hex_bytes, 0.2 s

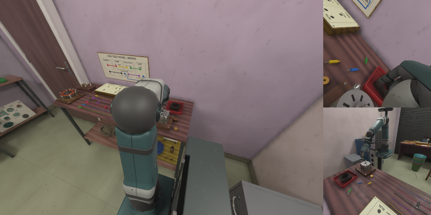R 11 493 611, 0 100 2, 17 -2 99, 72, tips 15 -12 123, 16 105 124, 6 44 79. Base. Head -72 39. Camera 650, 0 63 78, 100 0 0

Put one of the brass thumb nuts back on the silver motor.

80080080080080080041C800800800800800800800800800800800800800800
